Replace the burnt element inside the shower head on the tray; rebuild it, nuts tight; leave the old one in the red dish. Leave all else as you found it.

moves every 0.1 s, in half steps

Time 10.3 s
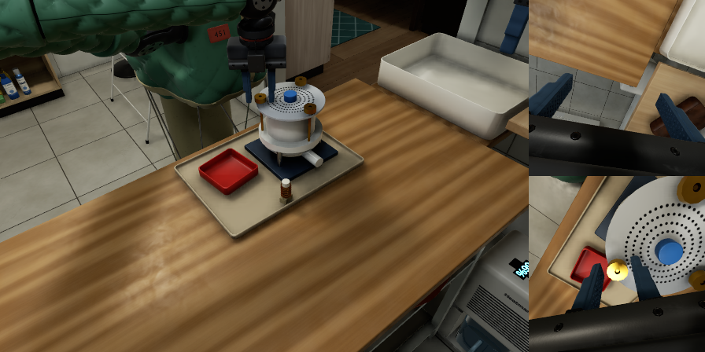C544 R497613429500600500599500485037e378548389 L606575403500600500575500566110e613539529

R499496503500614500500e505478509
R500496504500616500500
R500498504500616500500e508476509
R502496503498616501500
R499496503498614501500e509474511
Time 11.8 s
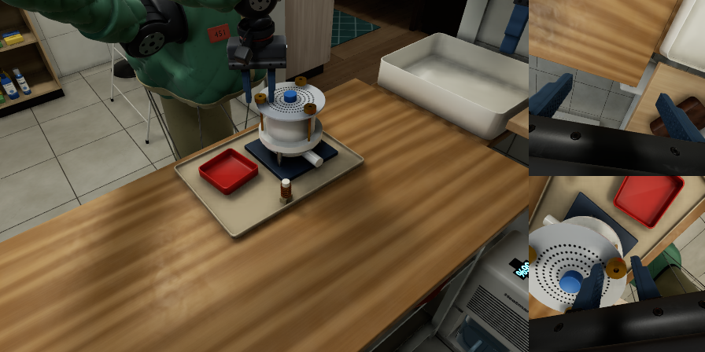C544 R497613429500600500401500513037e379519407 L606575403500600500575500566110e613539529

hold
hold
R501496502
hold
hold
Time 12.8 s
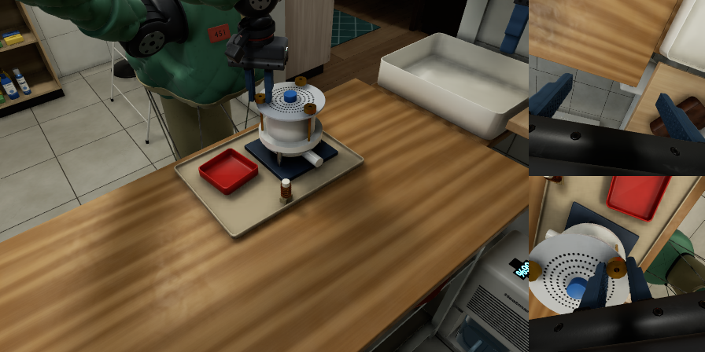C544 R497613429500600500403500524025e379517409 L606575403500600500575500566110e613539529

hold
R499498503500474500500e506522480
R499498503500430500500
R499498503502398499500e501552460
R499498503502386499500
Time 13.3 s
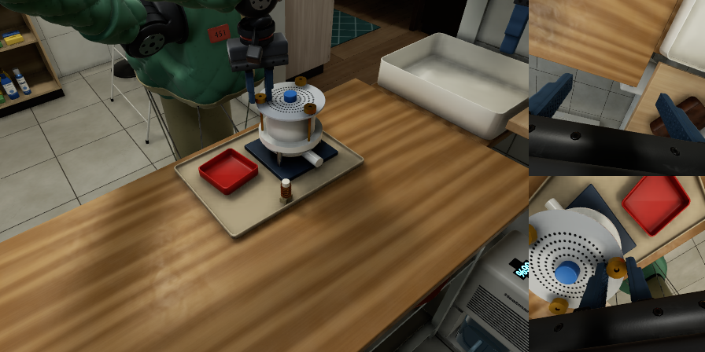C544 R497613429500600500404500472025e378523404 L606575403500600500575500566110e613539529

R499498503500386500500e504552460
R499498503499384498500
R500498504500386500500e504548465
R500498504500386500500
R500498504502384499500e508544472
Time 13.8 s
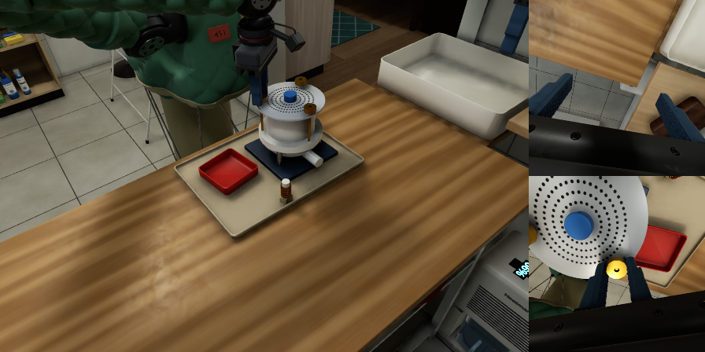C544 R497613428500600500476500403025e377534397 L606575403500600500575500566110e613539529

R500498504500386500500
R500498504500384500500e510542473
R500498504500382500500
R500498504500386500500e510538478
R500498504500386500500
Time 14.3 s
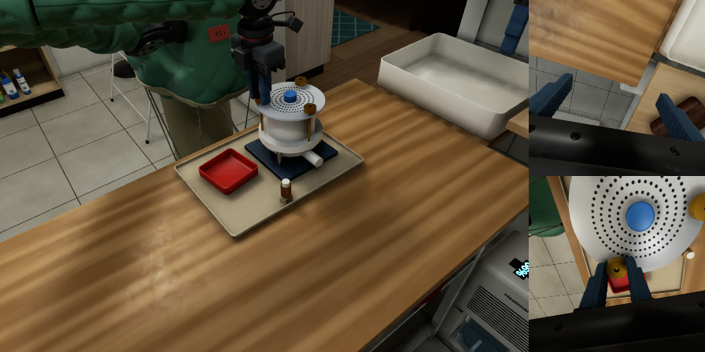C544 R497613428500600499572500431025e377543392 L606575403500600500575500566110e613539529

R500498504501384502500e511538479
R501498506501386502500
R501498506503384501500e512534481
R500498507503384501500
R499498505501384502500e510534482
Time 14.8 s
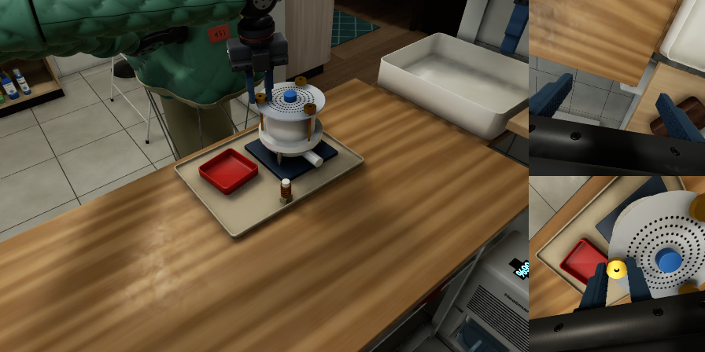C544 R497613428500600500596500528025e378550388 L606575403500600500575500566110e613539529

R499498505500386500500
R499498505500386500500e511534484
R499498505500384500500
R499498505500410500500
R499498505501452502500
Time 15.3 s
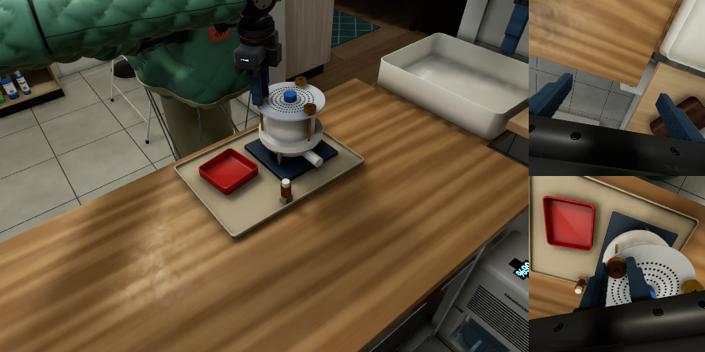C544 R497613428501600500536500593025e379556386 L606575403500600500575500566110e613539529

hold
hold
R499498505500502500511
hold
hold
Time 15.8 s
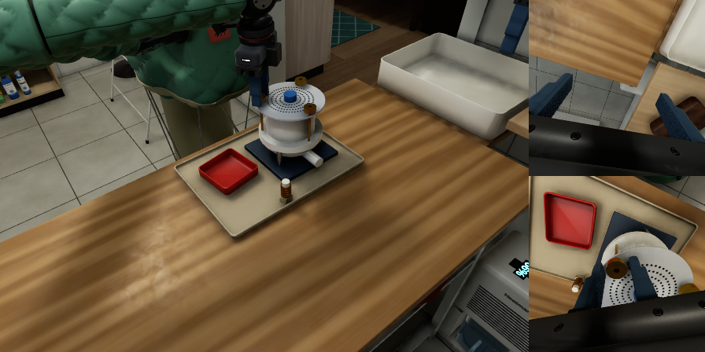C544 R497613429501600500534500594036e379556386 L606575403500600500575500566110e613539529

hold
R501498502501508502500e508510493
R501498502500546500500e508502498
R499498503500588500500
R499496503500610500500e504480507
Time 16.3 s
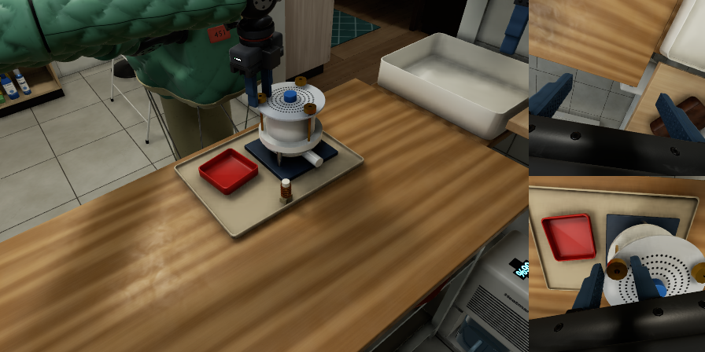C544 R497613428500600500570500572036e378555386 L606575403500600500575500566110e613539529

R500496504500616500500
R500496504500616500500e506482506
R499496503500616500500
R501498502500616500500e506482506
R501496502500616500500
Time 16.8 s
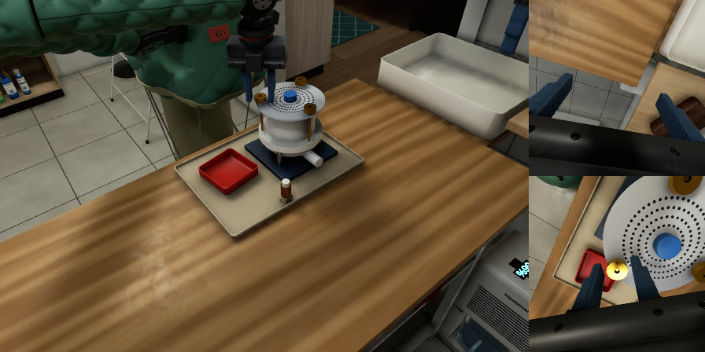C544 R497613429500600500597500475036e378548389 L606575403500600500575500566110e613539529

R499498503500616500500e508478509
R499496503500616500500
R500496504500616500500e508476509
R500496504498616501500
R499498503498616501500e509474511
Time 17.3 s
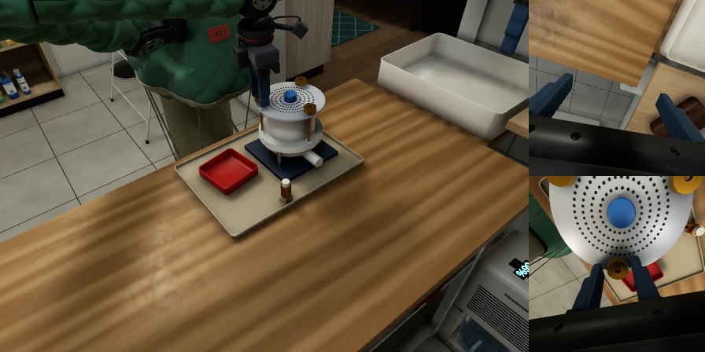C544 R497613429500600500527500404036e378540393 L606574403500600500575500566110e613539529

R499496503500614500500
R501496502500616500500e508472514
R501496502500616500500
R500498504500614500500e512466516
R500496504498616501500
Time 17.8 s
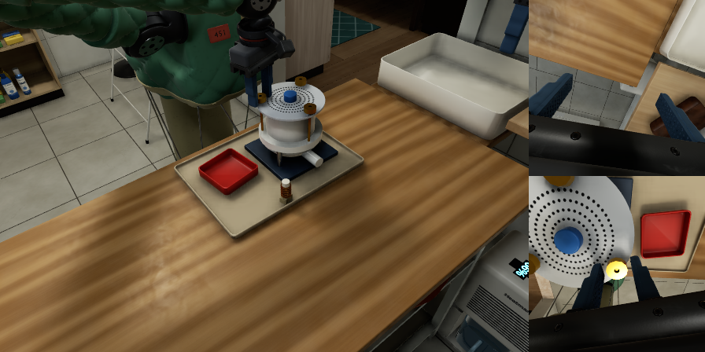C544 R497613429500600501430501429036e377531399 L606574403500600500575500566110e613539529

R500496504498614501500e514462520
R499496503498616501500
R499498503500616500500e514460524
R501496502500610500500
R499496503500568500500
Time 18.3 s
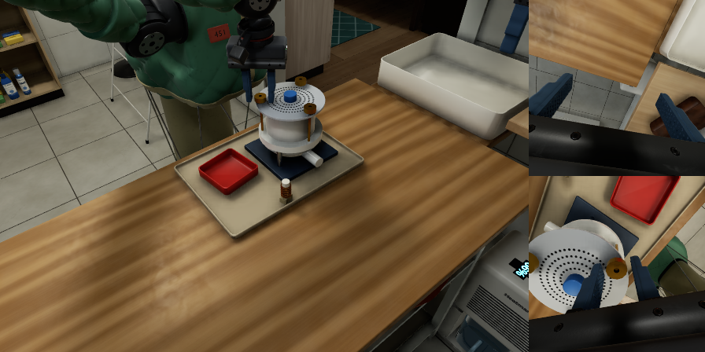C544 R497613429500600500402500520036e379519407 L606574403500600500575500566110e613539529

hold
R499498503500504500500
hold
hold
R500496504498500501477
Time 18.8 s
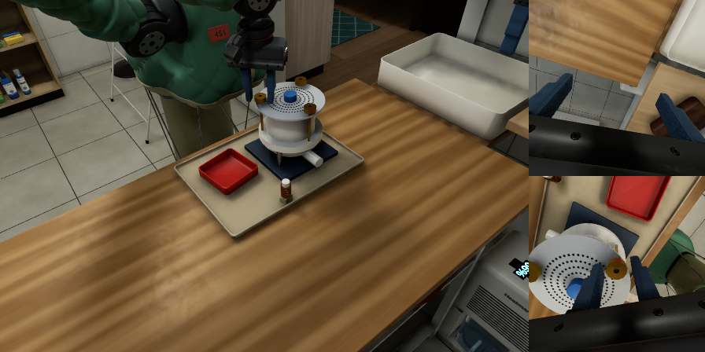C544 R497613428500600501403500525036e379517408 L606575403500600500575500566110e613539529

hold
hold
R499498503
R499498503500492500500e507516484
R499498503500452500500e504534472
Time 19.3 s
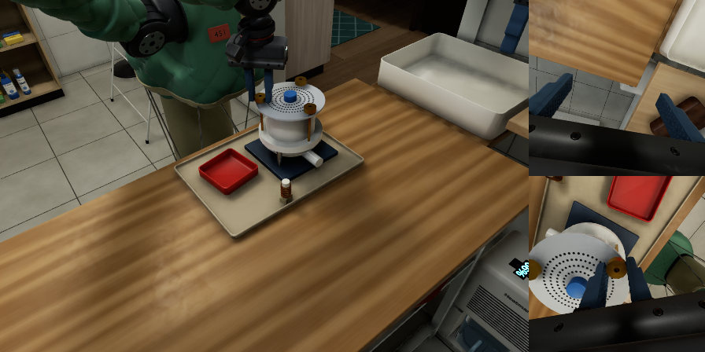C544 R497613429500600500402500520025e379518408 L606575404500600500575500566110e613539529

R499498503500410500500
R499498503500388500500e503552458
R499498503500386500500
R499498503502386499500e506550464
R501498502502384499500
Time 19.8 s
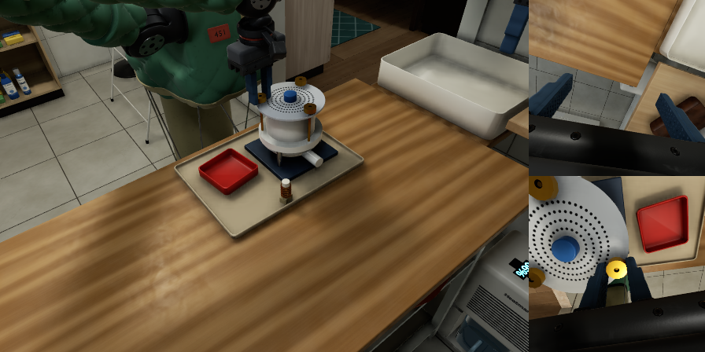C544 R497613429500600500431500428025e377529400 L606574403500600500575500566110e613539529

R502498503500384500500e508546467
R502498503500384500500
R502498503500386500500e506544471
R502498503500386500500
R500498504502384499500e507540477
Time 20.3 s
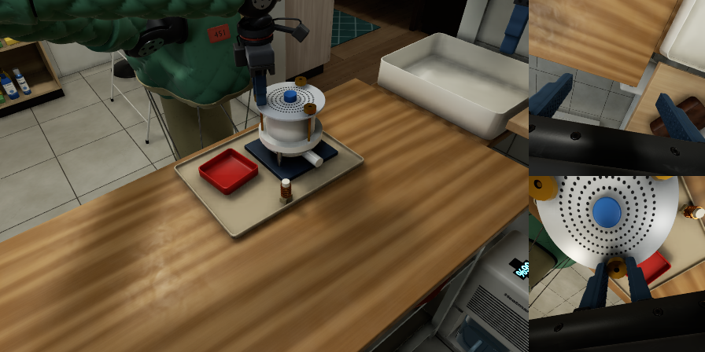C544 R497613428500600500528500404025e377539394 L606575403500600500575500566110e613539529

R500498504502384499500e507540477
R500498504502384499500
R501498506500384500500e511536479
R501498506500386500500
R501498506501384502500e514534480
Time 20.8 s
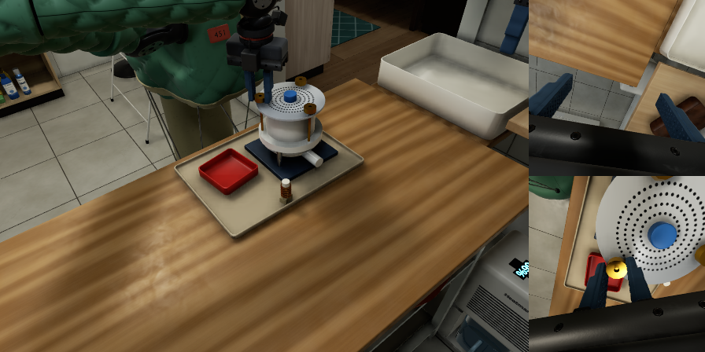C544 R497613428500600499597500476025e378547390 L606575403500600500575500566110e613539529

R501498506501384502500
R499498505503384501500e509534483
R499498505503384501500
R499498505501384502500e511532484
R499498505500384500500
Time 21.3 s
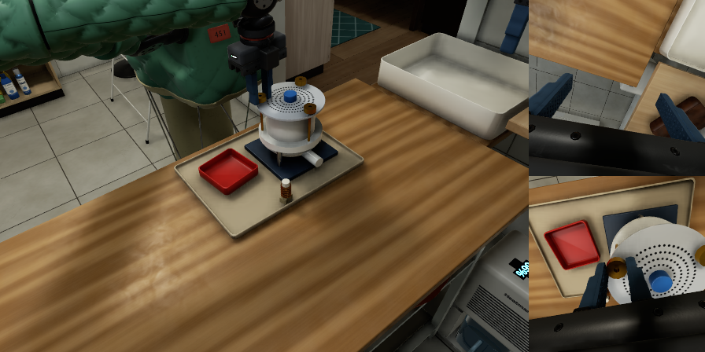C544 R497613428500600500569500572025e378554387 L607575404500600500575500566110e613539529

R499498505500392500500e512530486
R499498505500430500500
R499498505500474500500
hold
hold
R499498505501500502511
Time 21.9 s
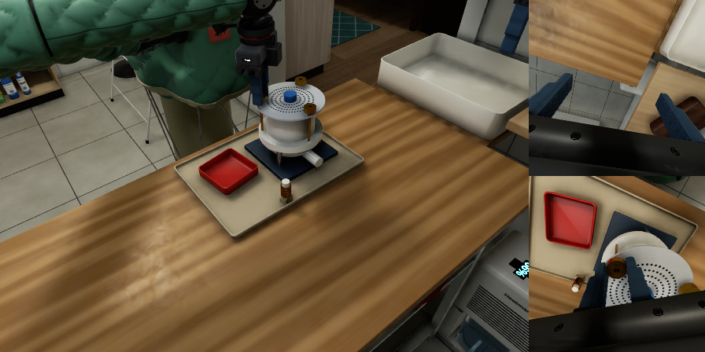C544 R497613428501600500534500594025e379557385 L606575403500600500575500566110e613539529

hold
hold
R498498504500502500500
hold
hold
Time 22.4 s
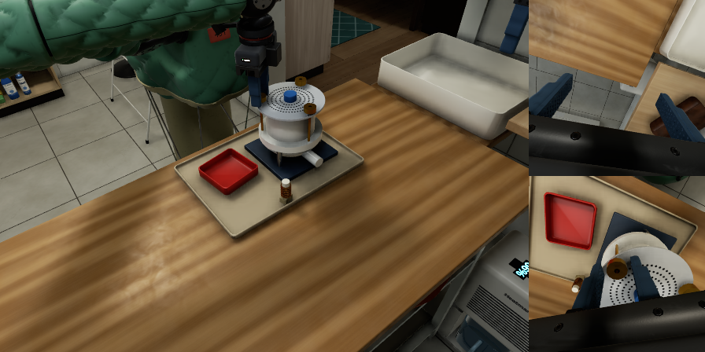C544 R497613428500600500534500594036e379557386 L606574403500600500575500566110e613539529

R502498503500508500500
R502498503500548500500e509496499
R499496503500590500500
R499496503500610500500e504482507
R500496504500614500500
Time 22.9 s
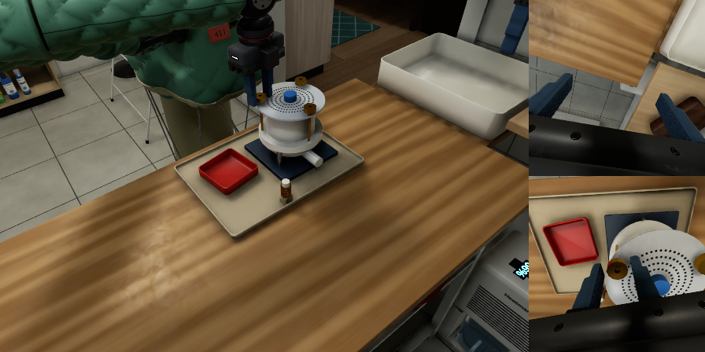C544 R497613428500600500577500564036e378554387 L606575403500600500575500566110e613539529

R500496504500616500500e509482506
R501496502500616500500
R501498502500616500500e506480506
R499496503500614500500
R499496503500614500500e505478509
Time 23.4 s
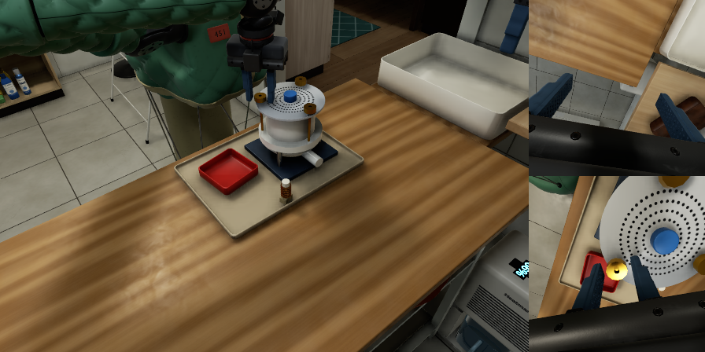C544 R497613428500600500594500465036e378547390 L606574403500600500575500566110e613539529

R500496504500616500500
R500498504500614500500e508478509
R499496503500616500500
R499498503500614500500e507474512
R499496503498616501500e512472512
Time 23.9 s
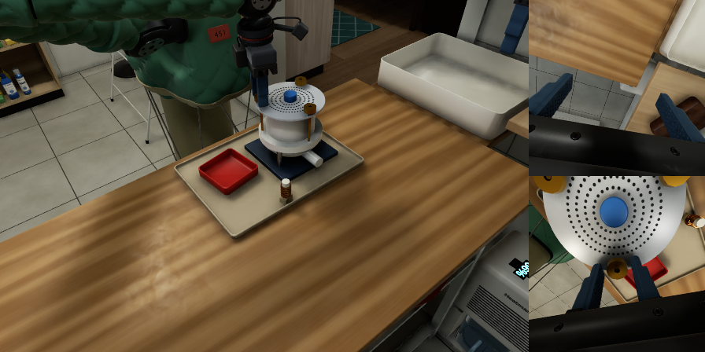C544 R497613429500600500517500401036e377539394 L606575403500600500575500566110e613539529

R500496504498616501500
R502496503500616500500e510466517
R501496502500616500500
R498498501500616500500e510466517
R499496503500614500500e513464518
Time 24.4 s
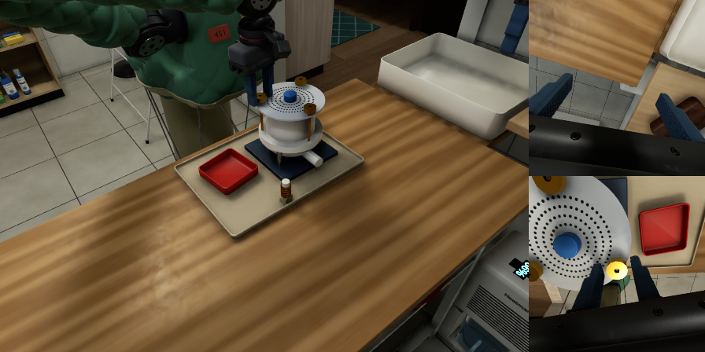C544 R497613428500600500423500436036e377529400 L606574403500600500575500566110e613539529

R500498504500616500500e515460521
R502498503498618501500e518456526
R499496503498606501500
R499496503500570500500
R499496503500528500500
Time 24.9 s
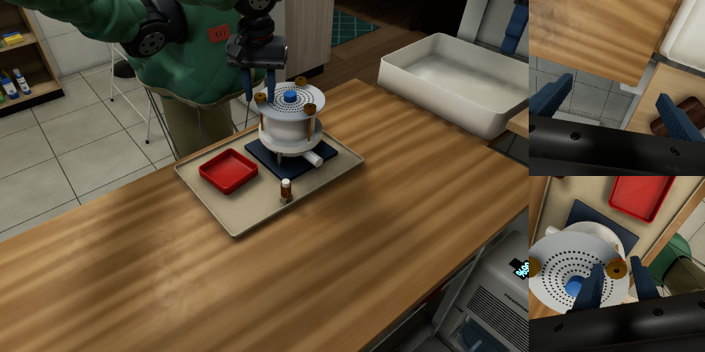C544 R497613429500600500403500522036e378518407 L606574404500600500575500566110e613539529

hold
hold
R501496502500498500477
R500496504
hold
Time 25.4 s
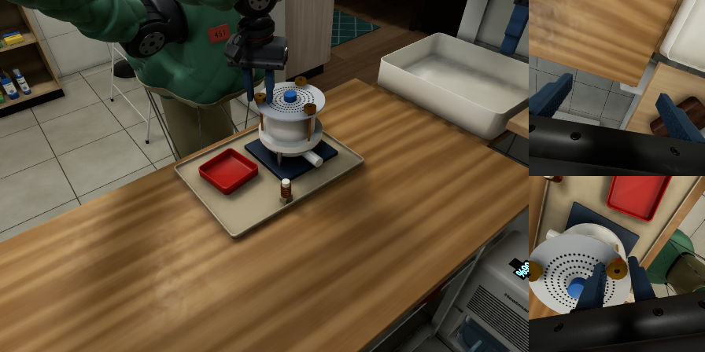C544 R497613428500600500403500524026e379518408 L606575403500600500575500566110e613539529

hold
R500498504500492500500
R500498504500454500500e508528474
R500498504500412500500
R500498504500390500500e505552457
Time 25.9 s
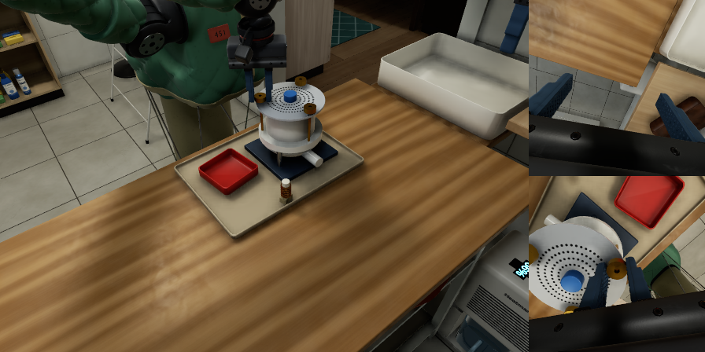C544 R497613428500600500400500493025e378522405 L606574403500600500575500566110e613539529

R500498504500384500500
R500498504500384500500e506550464
R500498504500382500500
R500498504500384500500e506548468
R500498504500384500500
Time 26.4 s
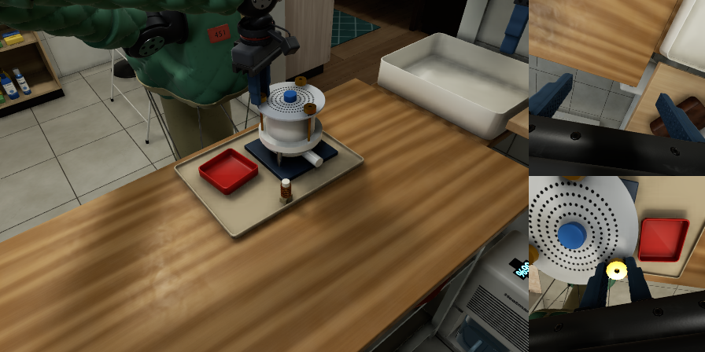C544 R497613428500600500456500410025e377533397 L606574403500600500575500566110e613539529

R500498504502384499500e508544472
R500498504500386500500
R499498503500384500500e511542475
R499498503500384500500
R499498503500386500500e508538479
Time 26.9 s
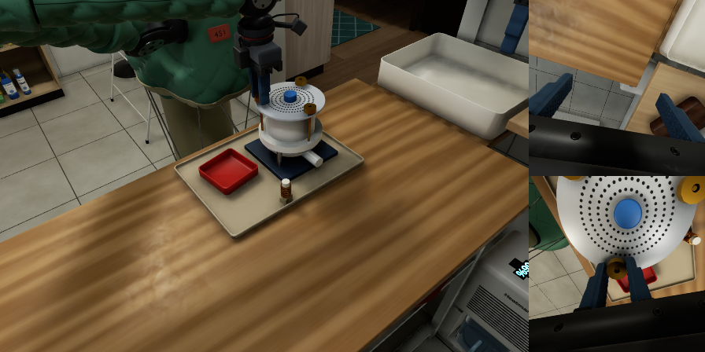C544 R497613428500600500556500417025e377543392 L606575403500600500575500566110e613539529

R499498503500384500500
R499496503500386500500e512536481
R499496503500384500500
R499494503501382502500e510534482
R499494503500382500500
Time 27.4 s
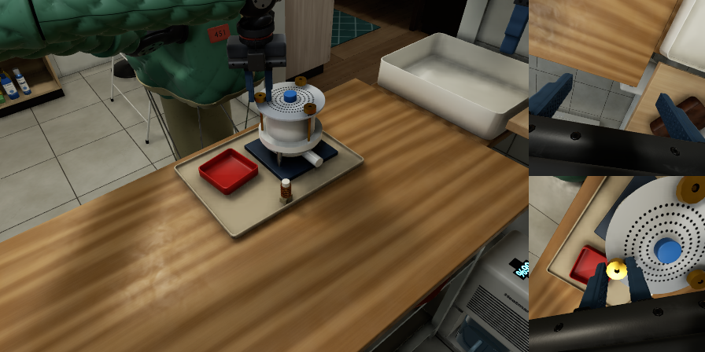C544 R497613429500600500600500507025e378550388 L606575403500600500575500566110e613539529

R499492503500384500500e511532484
R500492504500384500500e514528485
R500490504500384500500e512526486
R500490504500394500500e512522488
R499492503500430500500
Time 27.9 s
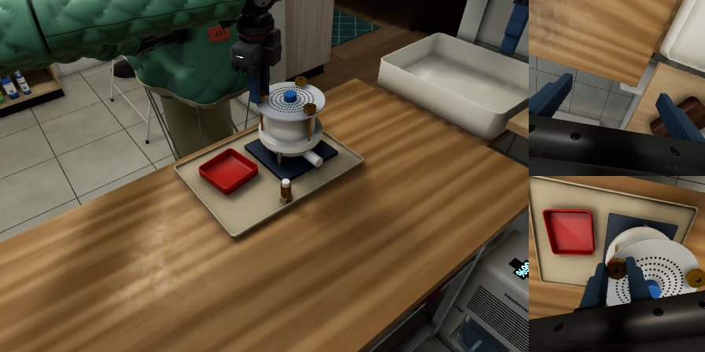C544 R497612429500600500545500589025e379556386 L606574403500600500575500566110e613539529

R501498502
R502498503500496500500
hold
R499494503
R499484503e503486505
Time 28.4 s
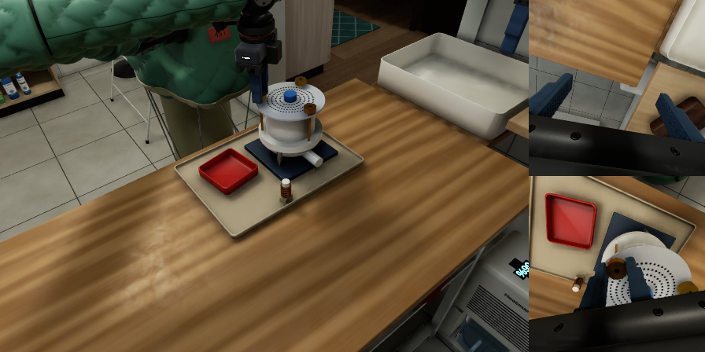C544 R497612429500600500534500594025e379557385 L606575403500600500575500566110e613539529

R501472502500504500500e499462514
R509464488498522501500e502442522
R516466469498546501500e507448519
R530476442500570500500e515468510
R542488419499586498500e526482501
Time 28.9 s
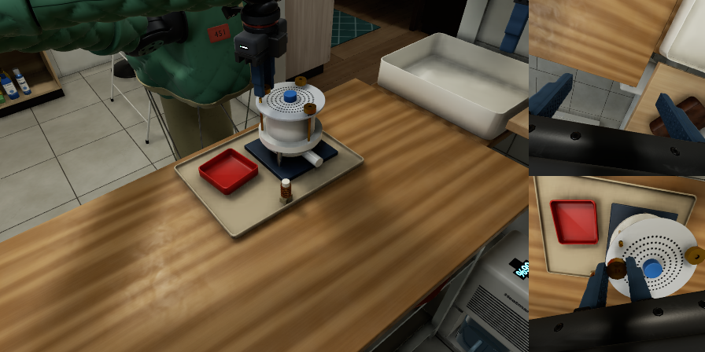C544 R500605422500600500561500579025e379545390 L606574404500600500575500566110e613539529

R549500400500592500500e536488494
R550510397498592501500e544490492
R551522399497594499500e550494491
R554530400497596499500e556496488
R549538403497594499500e562498486
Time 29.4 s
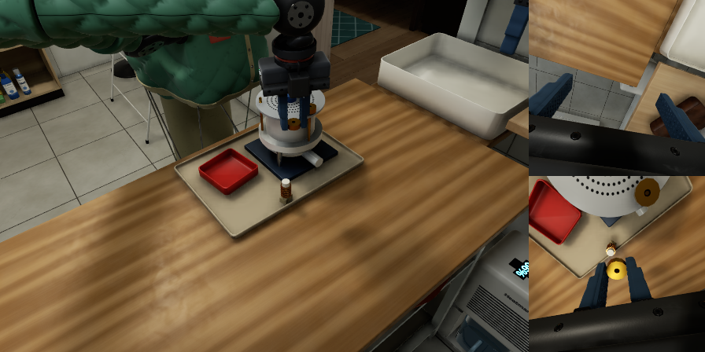C544 R514609395500600501600500506025e388542389 L606575403500600500575500566110e613539529

R548548406497594499500e566500486
R544560410497594499500e568506485
R543570416499594498500e572512484
R539582425499594498500e571518483
R532590441498592501500e570524481
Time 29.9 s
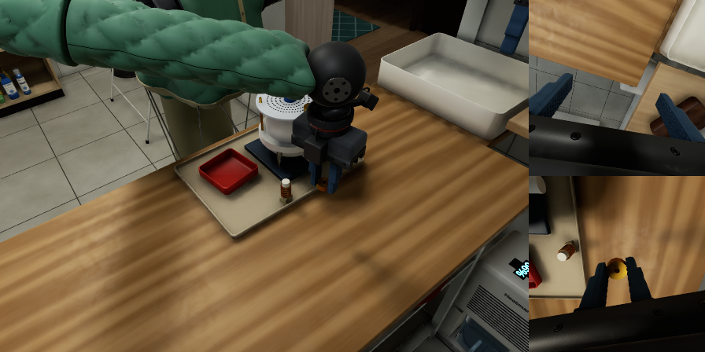C544 R525626371500600501570501429025e402542387 L606575403500600500575500566110e613539529

R523596456498596501500e567524483
R513592476497590499500e557522486
R506578491497580499500e545520489
R503556501499562498500
R501534502500534500500
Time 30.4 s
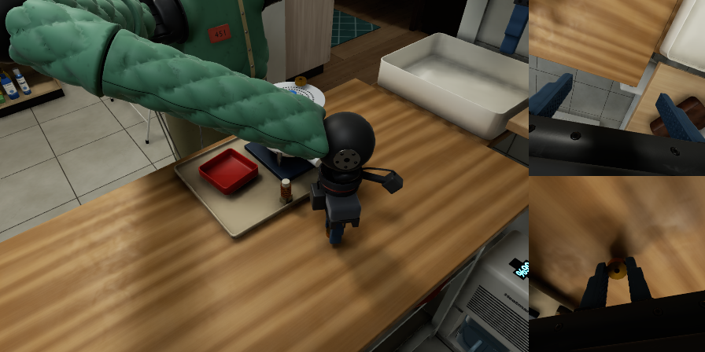C544 R529648364500600500503500400025e412545385 L606575403500600500575500566110e613539529

R499522503500512500500
hold
hold
hold
R499500503500500500522
hold
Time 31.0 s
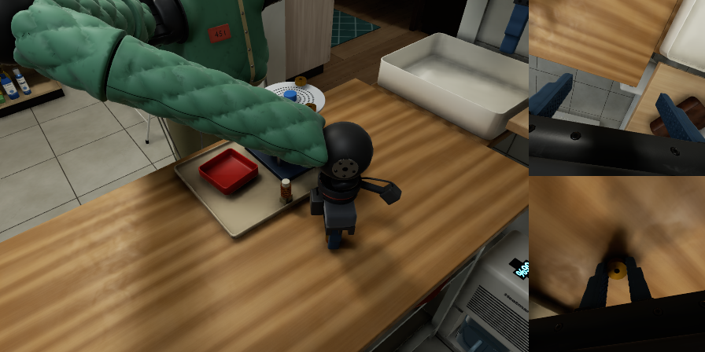C544 R529651364500600500498500400025e413546384 L606574403500600500575500566110e613539529

hold
hold
R501486502
R502470503
R500450504500512500500
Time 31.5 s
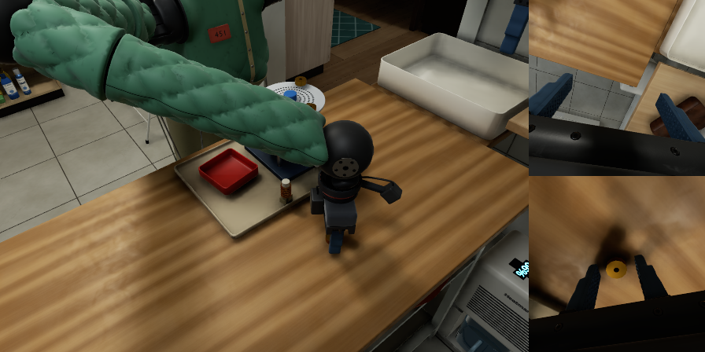C544 R529650364500600500498500400047e413545385 L606575403500600500575500566110e613539529

R499428510500534500500
R497410518500558500500e502460520
R495400531498578501500e503448528
R495402545498590501500e506436536
R494406560500596500500e507428543
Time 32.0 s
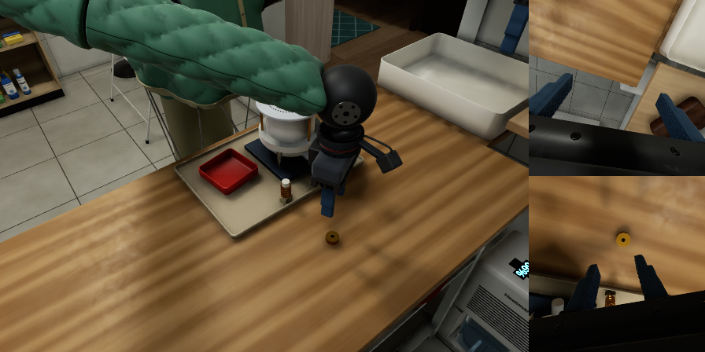C544 R528628370500600500446500416047e409531392 L606575403500600500575500566110e613539529

R492416572500596500500e506428545
R489426582501596502500e509428550
R488440589501594502500e512428556
R490448595500594500500e515428559
R489458598500594500500e509448546
